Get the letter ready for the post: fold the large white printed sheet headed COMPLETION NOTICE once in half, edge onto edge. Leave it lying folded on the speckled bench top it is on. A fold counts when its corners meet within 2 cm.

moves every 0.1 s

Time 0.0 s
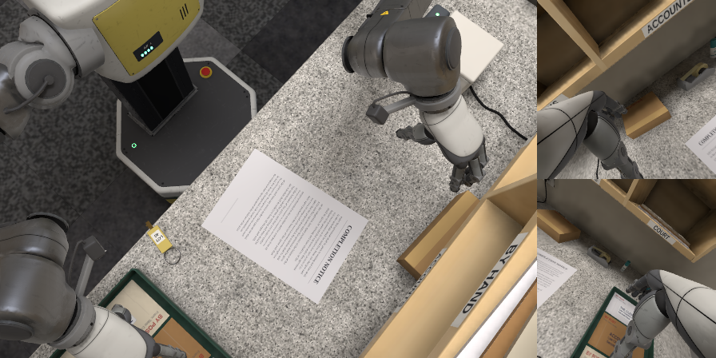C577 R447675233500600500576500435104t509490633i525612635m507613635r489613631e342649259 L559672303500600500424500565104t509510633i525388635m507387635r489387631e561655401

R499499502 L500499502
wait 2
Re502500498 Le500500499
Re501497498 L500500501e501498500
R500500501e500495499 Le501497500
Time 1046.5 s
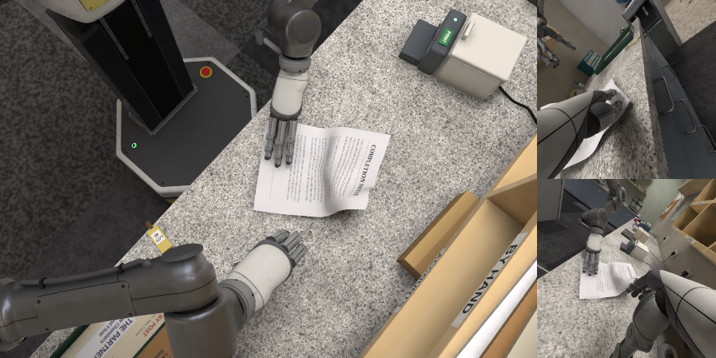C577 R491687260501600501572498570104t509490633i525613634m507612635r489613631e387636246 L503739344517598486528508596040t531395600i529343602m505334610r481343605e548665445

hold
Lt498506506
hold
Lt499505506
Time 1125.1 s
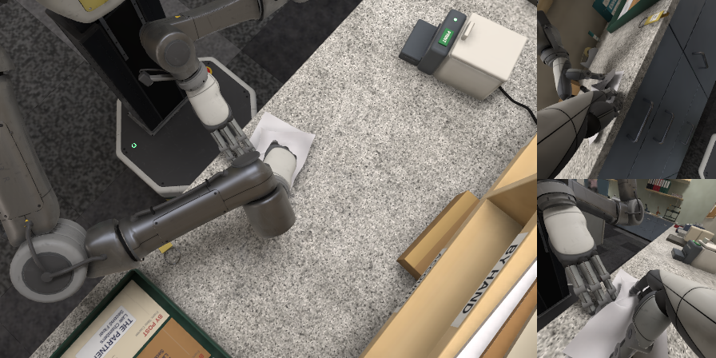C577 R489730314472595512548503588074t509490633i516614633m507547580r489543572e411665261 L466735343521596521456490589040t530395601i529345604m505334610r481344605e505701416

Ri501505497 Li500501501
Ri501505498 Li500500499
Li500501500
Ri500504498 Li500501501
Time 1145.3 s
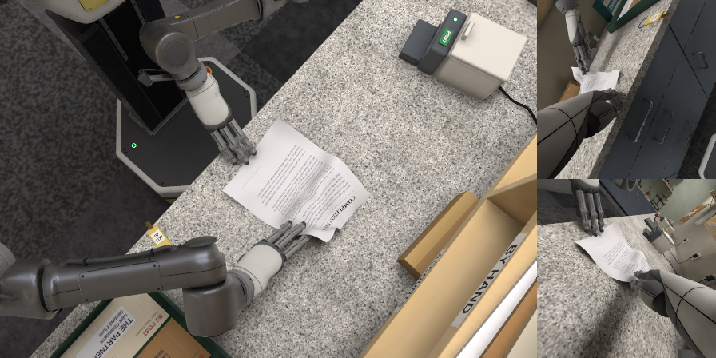C577 R490723258511598484562506579038t531605601i528652609m505666610r481656606e387655253 L466735343521596521456491589039t530395601i529345604m505335610r481344605e505701416

R492493491
R491493490 Lm501502502
R490492489
R489491488
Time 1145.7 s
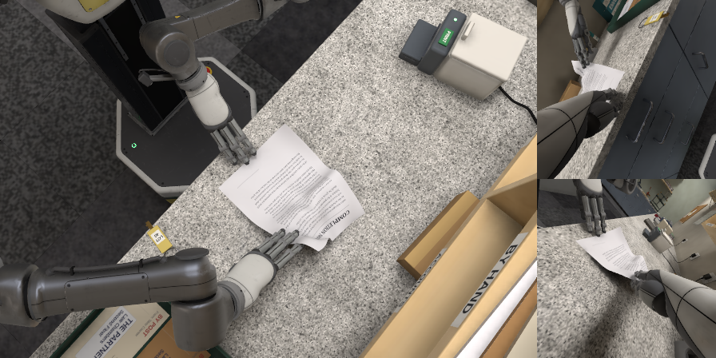C577 R486720253511598484562506579038t531605601i528652609m506666610r481656606e384652252 L466735343521596521456491589040t530395601i529345604m505334610r481344605e505701416

R489490487 Lm501502503
R489490487m499499501
R488490485m498499501
R487490484
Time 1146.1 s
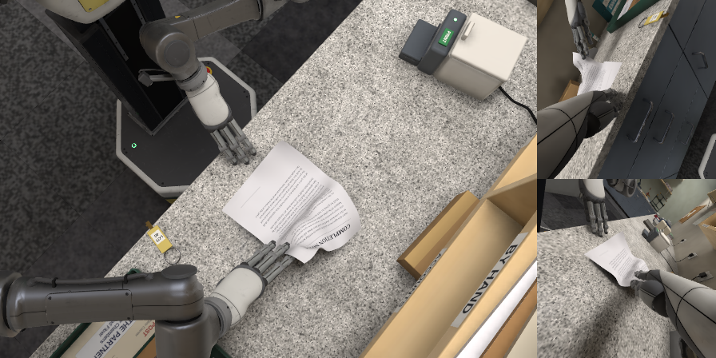C577 R482716247511598484562506579038t531605601i528652609m505665610r481656606e380648251 L466735343521596521456490589040t530395601i529345604m505335611r481344605e505701416

R486488482
R486487481
R485487479
R487489482
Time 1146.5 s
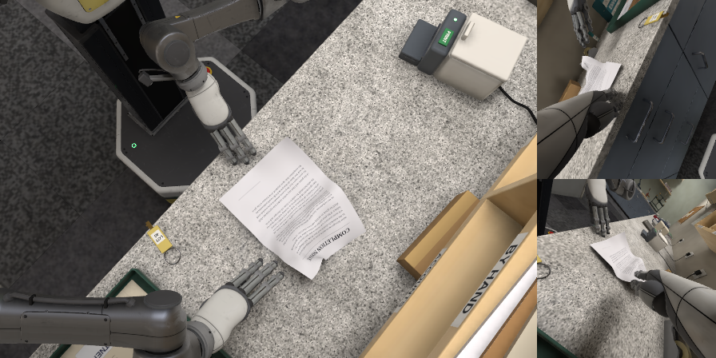C577 R475711238511598484562506579038t531605601i528652609m504665610r481656606e376644250 L466735343521596521456490589039t530395601i529345604m505335611r481344605e505701416

R493493491 Lm500502502
hold
Lm500501501
hold
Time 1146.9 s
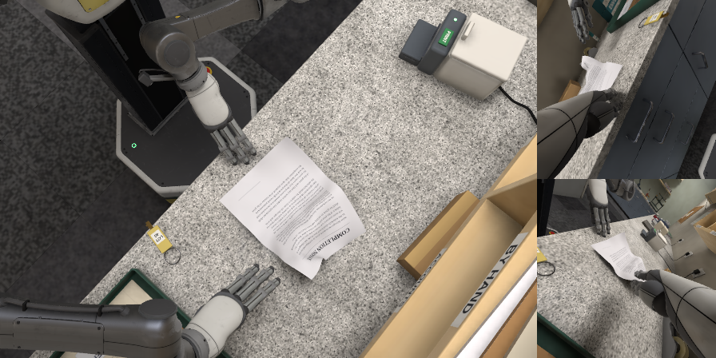C577 R474710236511598484562506579038t531605601i528652609m504665610r481656606e375643249 L466735343521596521456490589039t530395601i529345604m505335611r481344605e506701416

hold
hold
R500485501 L506494506501506500500i501501501
R500473501e498485496 L512488511501513500500
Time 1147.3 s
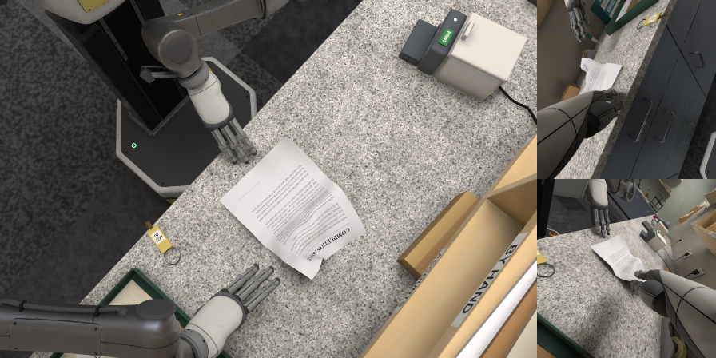C577 R475706236511598484562506579038t531605601i528652609m504665610r481656606e375642249 L467733344523595520461490592039t530395601i529345605m505335611r481344605e507701416

R500470502e500483495 L517484514500516501500m499500500
R500478502 L519485515500516501500i499500499m500499499
R502487502500502499500 L521486515500515500500
R503495503501503499500 L523486514500515500500
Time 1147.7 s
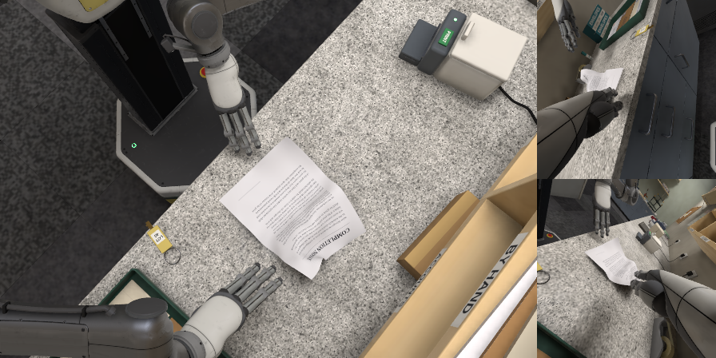C577 R475699237512598484562506578038t531605601i528652609m504665610r481656606e373636248 L475728349526595515481490598039t530395601i529346605m505335611r481344605e522693423

R507499505501504499500 L527486516500515500500i500499500e542468522
R513499507501505498500 L531486519500515499500e544462527
R518499510501505498500 L536485522500515499500e544456535
R521499512500504499500 L539485522500515500500e541450541
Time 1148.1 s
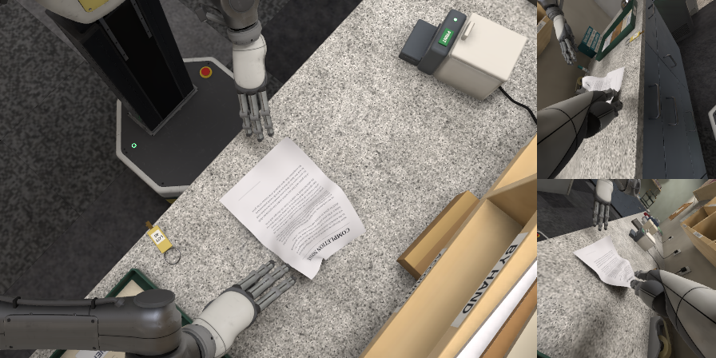C577 R480699239513598485568503574038t531605601i528652609m504665610r481656606e375638248 L487722356530595508503490599040t530395601i529345604m505334610r481344605e539678435

R522500512500504499500 L537487519499513500500e534450539
R522499511500503499500 L532490515499511499500e536439520
R522500512501503498500 L530491513500510499500e538428507
R528501513501504498500 L534491511500511500500e530428513
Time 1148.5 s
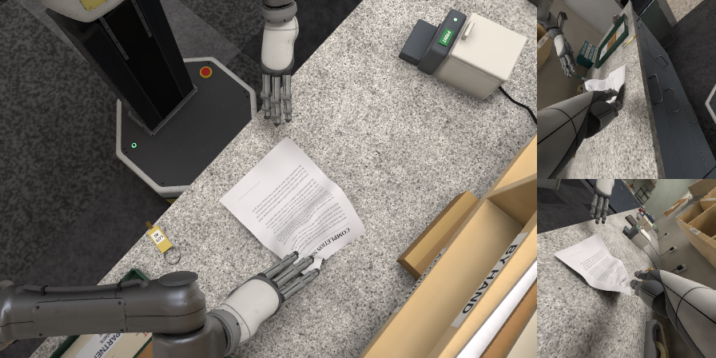C577 R491700244513598485572501570038t531605601i528652609m504665610r481656606e382641248 L504717363532595501523491597040t530395601i529345605m505334610r481344605e555653445

R535502517501504498500 L537493508500513500500
R541500521500504498500 L537494503500512500500
R544501523500505498500 L536496497500509500500
R548502523500505498500 L537497489500505500500
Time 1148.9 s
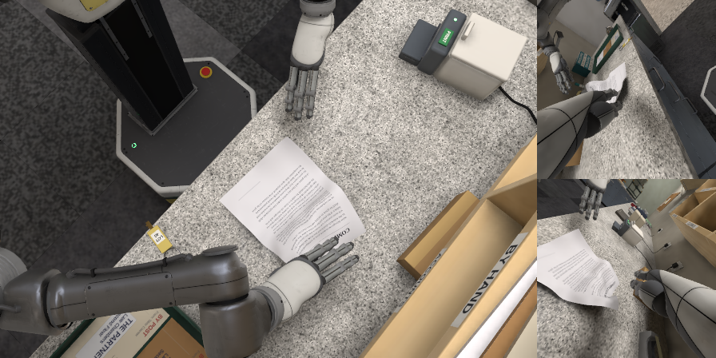C577 R509700252514598485577499564038t531605601i528652609m504665610r481656606e395647249 L519715363532595496538491592040t530395601i529345605m505334610r481344605e560632454

R546503522500504498500 L539498482500503500500
R529501515500502498500 L542498478500503500500e507475487
R510499506 L544498475499503500500e507476482
L546497472499502500500
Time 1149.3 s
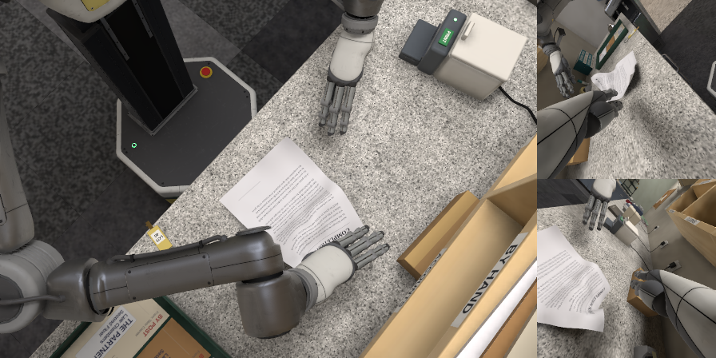C577 R520701257515598485578498562038t531605601i528652609m504665610r481656606e406650252 L538715354531595494542492590040t530396601i529345605m505334610r481344605e563622449

L546497470500502500500
L546498470500503500500
L546498469500503500500
L543498470500502499500
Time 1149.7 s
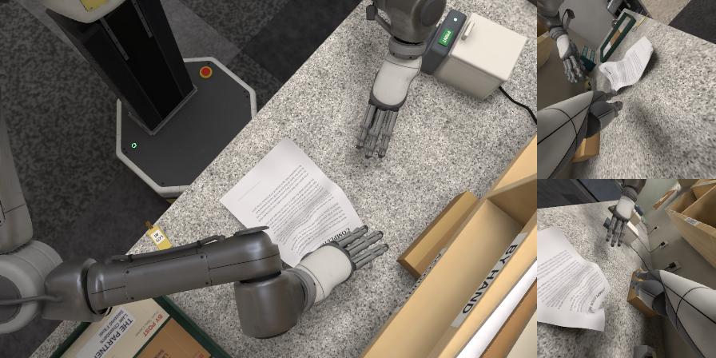C577 R519701257515598485578497562038t531605601i528652609m504665610r481656606e406650252 L558714341531595493546492588040t530396601i529345605m505334610r481344605e565613438

L540498470500502499500
L536499473500503499500
L531498474499503499500
L524499474
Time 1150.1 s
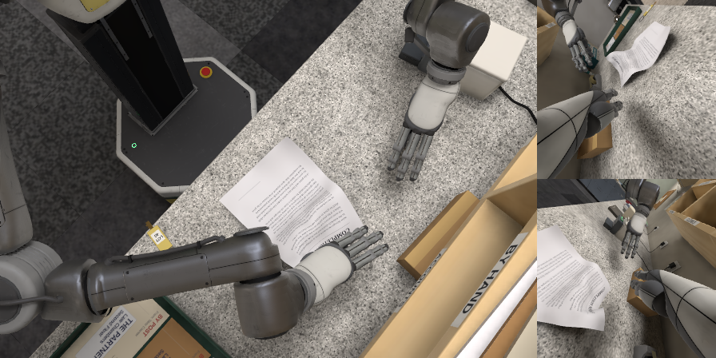C577 R519701257515598485578497562038t531605601i528652609m504665610r481656606e406650252 L573714329531595491549492587040t530396601i529345605m505334610r481344605e565606421

L516501472
L508504467
L501507462
L495509458
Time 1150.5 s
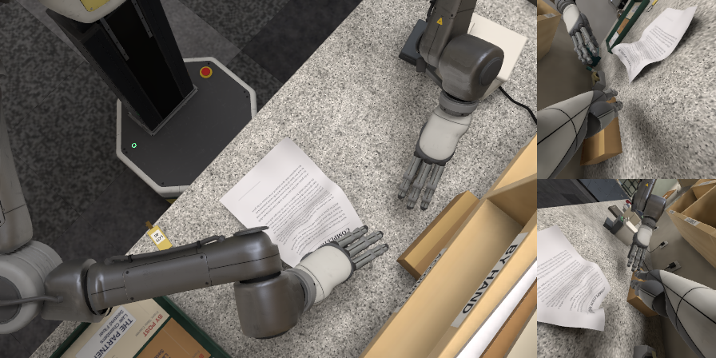C577 R519701257515598485578497562038t531605601i528652609m504665610r481656606e406650252 L576717314531595492549492587040t530396601i529345605m505334610r481344605e562605404

L492509460
L493505475
hold
L498499502
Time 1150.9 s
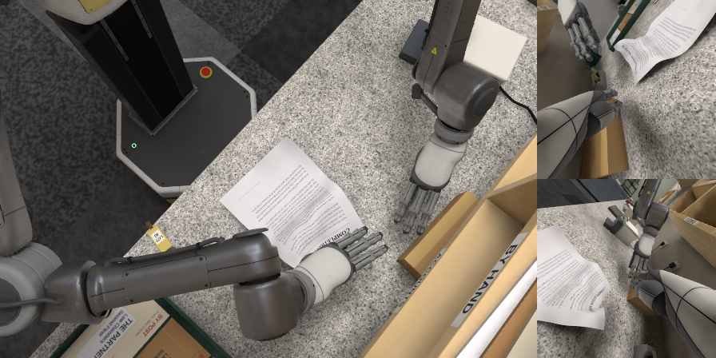C577 R519701257515598485578497562038t531605601i528652609m504665610r481656606e406650252 L575719304531595492549491587040t530396601i529345605m505334610r481344605e559608392

hold
hold
hold
R500500500
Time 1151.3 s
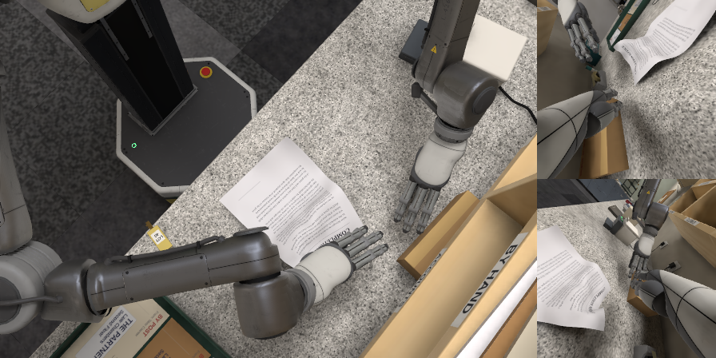C577 R519701257515598485578497562038t531605601i528652609m504665610r481656606e406650252 L575719305531595491549492587040t530396601i529345605m505334610r481344605e559608393

R500500500 L498500502
hold
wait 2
L499499501
Rt499497503i500501498m500499501
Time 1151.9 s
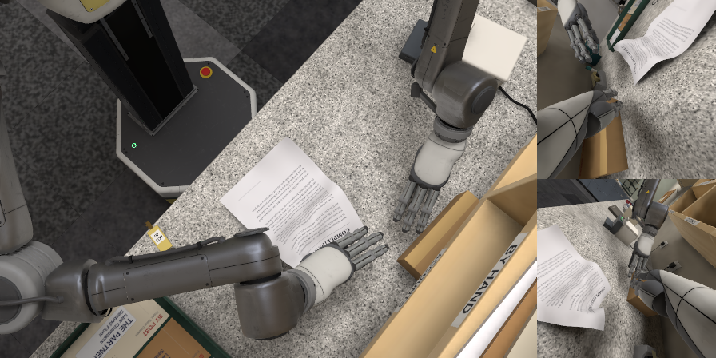C577 R519701257515598485578497562038t531605601i528652609m504665610r481656606e406650252 L574719305531595491549492587040t530396601i529345605m505334610r481344605e559608393

Rt494477520i496492507m499480515r500491508
Rt487442535i491478518m499423523r502452524
Rt482408529i490468520m501392487r506405506
Rt484411511i493473514m503415455r508405458
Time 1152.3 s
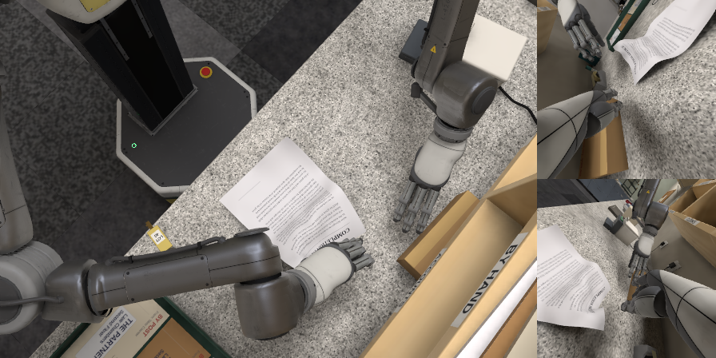C577 R519701257515598485578497562040t518548635i519627628m505583630r484598629e406650252 L574719305531595491549492587040t530396601i529345605m505334610r481344605e559608393

Rt491443498m501464455r505444447
Rt496474495
Rm501498492
R499499501m501500494r500500494
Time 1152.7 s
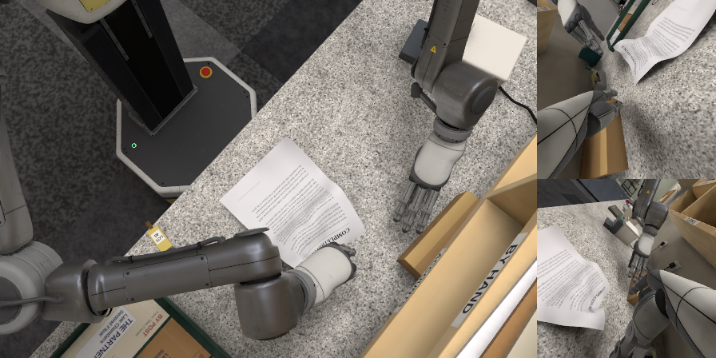C577 R519701257515598485578497562073t509491633i516612634m506547584r489542576e406650252 L574719305531595491549492587040t530396601i529345605m505334610r481344605e559608393

R501499505501502500500t501505500i500497501r500501495 L500499504
R504499512502506501500t502509501i500493501 L503499507
R507499517502510501500t502511501i500491501 L505499510
R508499519502510501500t502510500i500490500 L506500511
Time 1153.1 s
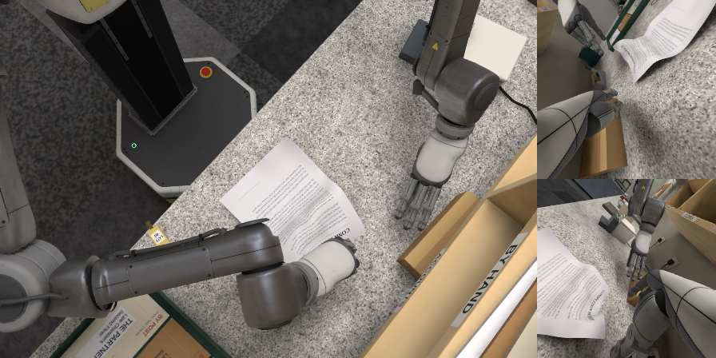C577 R521702260513598486583497556061t510499634i516605636m507547580r489543572e407652253 L576719307531595491549492587040t530396601i529345605m505334610r481344605e560608394

R507499519503510501500t502510500i500491500 L506500512
R507500517503510501500t502510500i500490500 L506499511
R506501516503510500500t502510500i500490500 L503499508
R505501515503510500500t502510500i500490500 L501499504
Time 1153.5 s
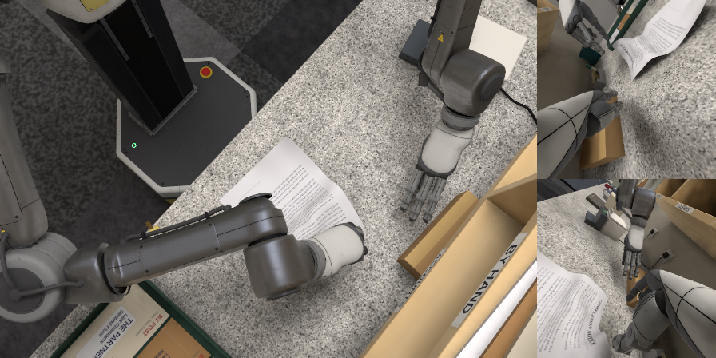C577 R524702268510599489590496543041t512512634i516591636m507547580r489543572e410656255 L578719311531595491549492587040t530396601i529345605m505334610r481344605e561607397

R505501514503510501500t502510500i500490500
R505501513503510501500t502509500i500489500
R505502512503510501500t501507500i500489500
R504502512503510501500t501507500i500495500
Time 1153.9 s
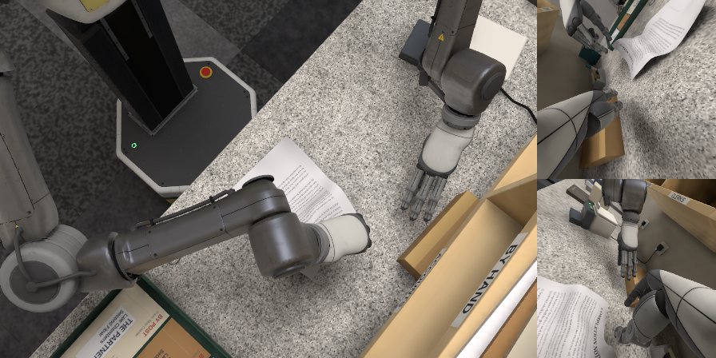C577 R526703273507600493596496529023t514524634i516578636m507547580r489543572e412661259 L578719311531595491549492587040t530396601i529345605m505334610r481344605e561607397

R503502510503510501500t500501500i500495500
R503502509503510501500t500502500
R502502508503510500500i500495499r500500499
R501502507502510501500t501507499i501492498m500500498r500500497
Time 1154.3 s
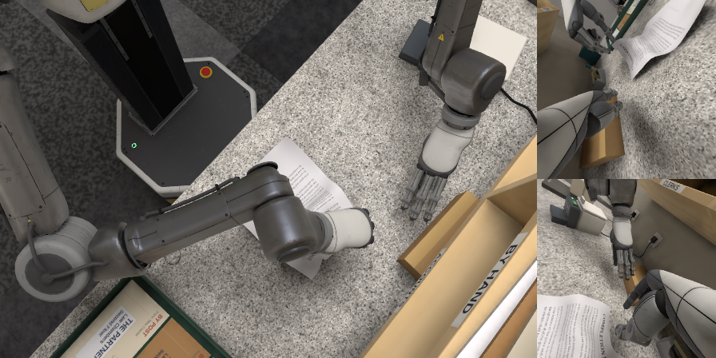C577 R528704276504600496599496516018t515526634i517573636m507547580r489543572e414666262 L578719311531595491549492587040t530396601i529345605m505334610r481344605e561607397

R501503505502510501500t500501500i499501500m499500500r501500500
R501503503503510501500i499503501r500500501
R500503502502509500500
R499503501501507500500m500500501
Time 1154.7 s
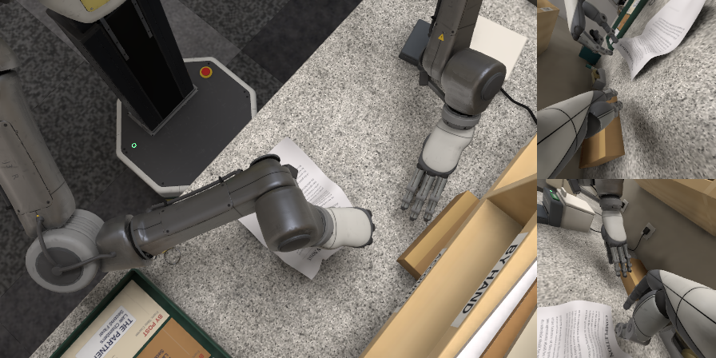C577 R528706278503600500600497501015t515528634i516572636m506547580r489543571e415670265 L578719311531595491549492587040t530396601i529345605m505334610r481344605e561607397

R498505501500505500500
R498506501500505500500
R499508501500505500500
R499509500500504500500
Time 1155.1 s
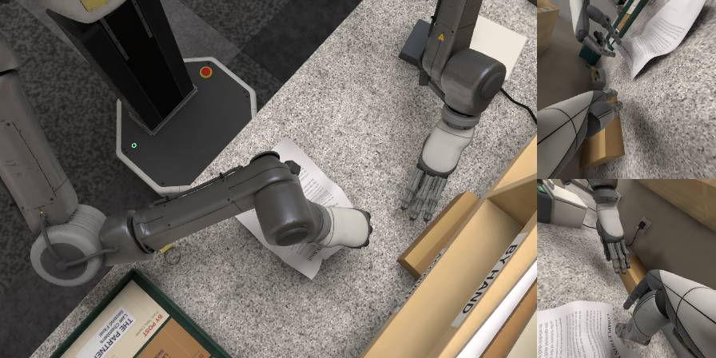C577 R528709278503600500600497492016t515528634i516573636m507547580r489543571e415673268 L578719311531595491549492587040t530396601i529345605m505334610r481344605e561607397

R498510500500504500500
R498511500500505500500
R498511500499505500500
R497511499499504500500
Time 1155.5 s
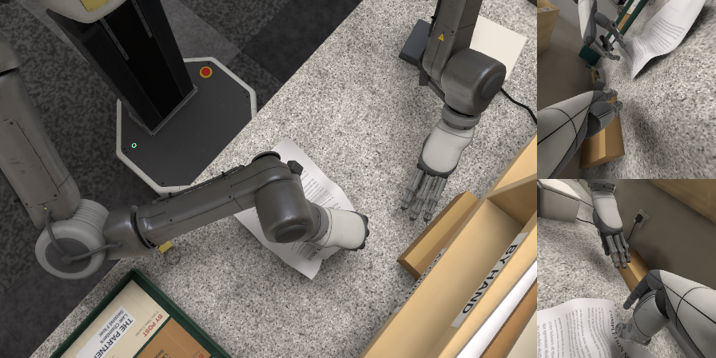C577 R528713278502600500599498485016t515528634i516573636m507547580r489543571e414676270 L578719311531595491549492587040t530396601i529345605m505334610r481344605e561607397

R497512499500504500500e499505504
R497513498500505500500e499505504
R497510498
hold
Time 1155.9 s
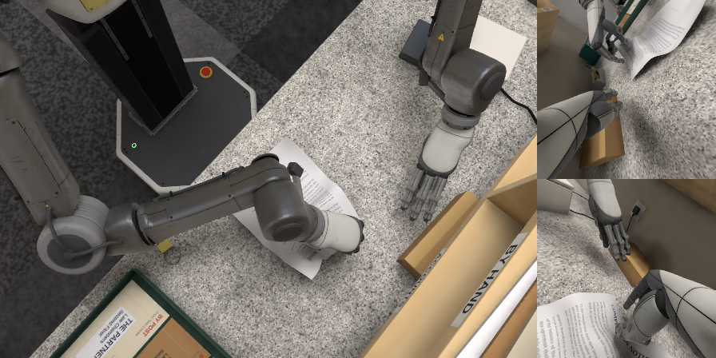C577 R527719277502600500598498479016t515528634i516573636m507547580r489543571e413678272 L578719311531595491549492587040t530396601i529345605m505334610r481344605e561607397

hold
R499499501
hold
hold
hold
L498499501
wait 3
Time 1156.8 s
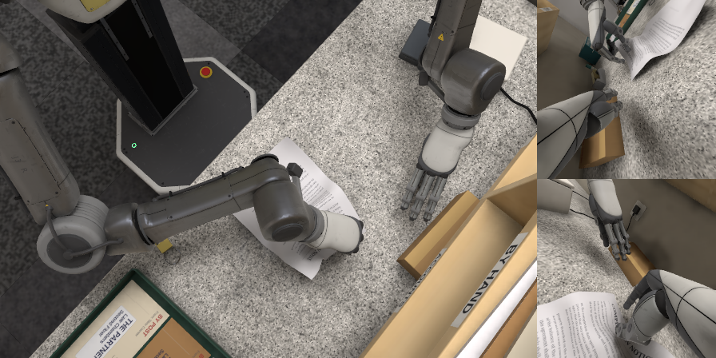C577 R527719277502600499598498480016t515528634i516573636m507547580r489543571e413678272 L578719311531595491549492587040t530396601i529345605m505334610r481344605e561607397

R499504500
R499510500
R499512501
R499511501
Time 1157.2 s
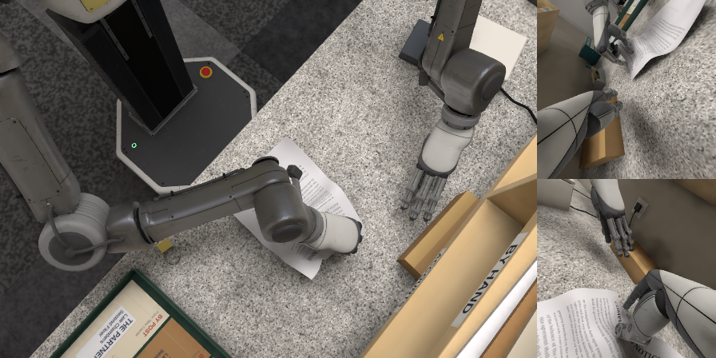C577 R527722277502600500598498480016t515528634i516573636m507547580r489543571e413680273 L578719311531595491549492587040t530396601i529345605m505334610r481344605e561607397

R499509500
R499508500
R500507501
R499506501
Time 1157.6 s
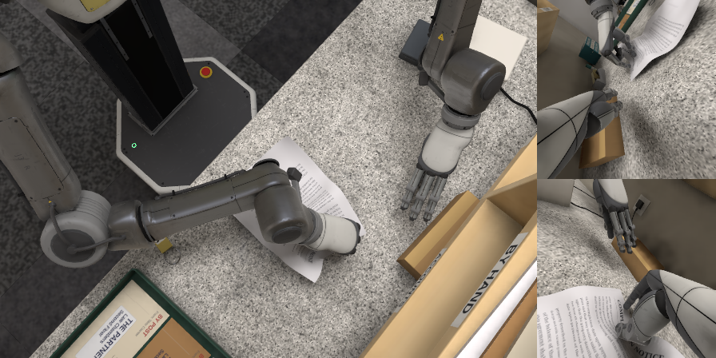C577 R527726277502600500598498480016t515528634i516573636m507547580r489543571e413681275 L578719311531595491549492587040t530396601i529345605m505334610r481344605e561607397

R499506500
R499506500
R499505501
R499504501
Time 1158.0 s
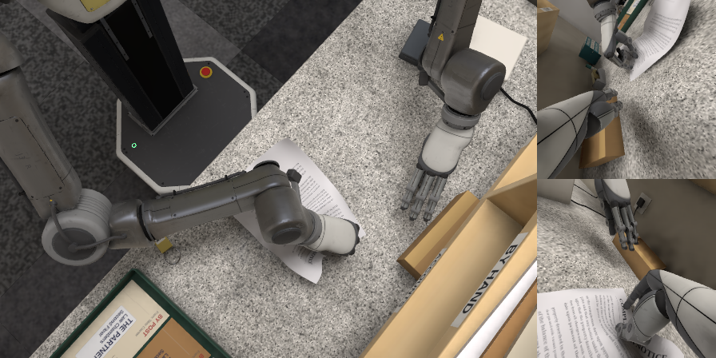C577 R527729277502600499598498480016t515528634i516573636m507547580r489543571e412682276 L578719311531595491549492587040t530396601i529345605m505334610r481344605e561607397

R499504501
R499504501500501500500t500501500
hold
hold
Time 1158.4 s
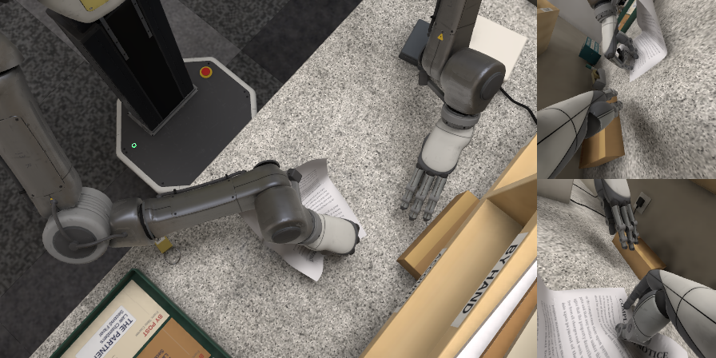C577 R527730277502600499598497479017t515527634i516573636m507547580r489543571e413682276 L578719311531595491549492587040t530396601i529345605m505334610r481344605e561607397

hold
R498503500i500500499
hold
Rt500502500
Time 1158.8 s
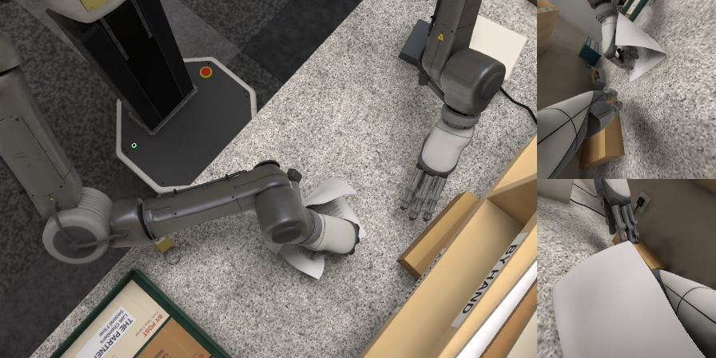C577 R527730277502600499598498479017t515528634i516574635m507547581r489543571e413682276 L578719311531595491549492587040t530396601i529345605m505334610r481344605e561607397

Rt500502500
Rt501506499i501495499m500500498r500500499
Rt501510498i501491499m500500496r500500497
Rt501512497i501489498
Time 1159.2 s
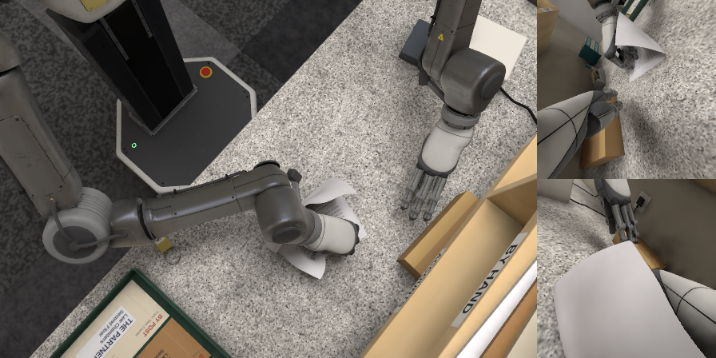C577 R527730277502600499598498479008t516533633i517568634m507547577r489544569e413682276 L578719311531595491549492587040t530396601i529345605m505334610r481344605e561607397

Rt501510498i501491498m500500497r500500497
Rt499492502i499507502m500500502r500500503
Rt498487503m500499504
Rt497485503m500500502
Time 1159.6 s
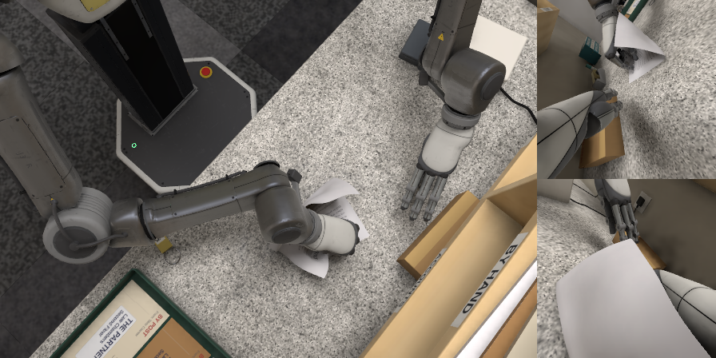C577 R527730277502600499598498479011t516532634i517572636m507547579r489543571e413682276 L578719311531595491549492587040t530396601i529345605m505334610r481344605e561607397

Rt498488502m500500502
Rt499490501
R498502500m500500501
hold
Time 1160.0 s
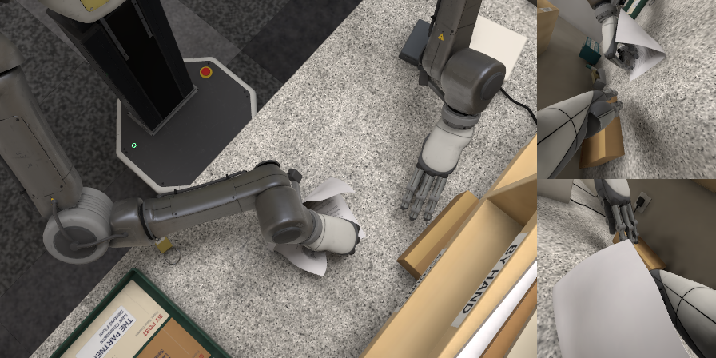C577 R527730277502600499598498479018t514526634i516572636m507547580r489544572e413682276 L578719311531595491549492587040t530396601i529345605m505334610r481344605e561607397

Rt499495501
Rt499496501
hold
Rt500497500i500501499
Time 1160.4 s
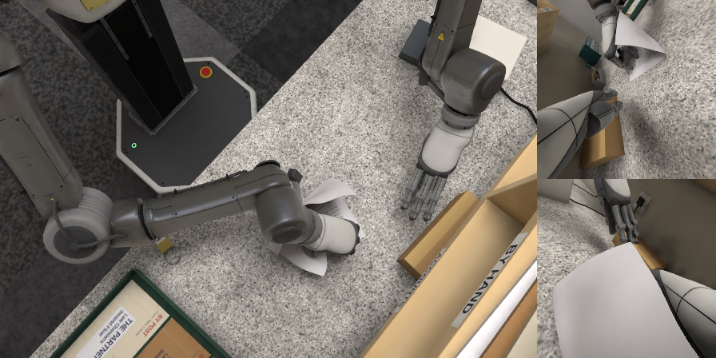C577 R527730277502600499598498479018t514526635i516573636m507547580r489544572e413682276 L578719311531595491549492587040t530396601i529345605m505334610r481344605e561607397

hold
Rt500498500
hold
Rt500499500
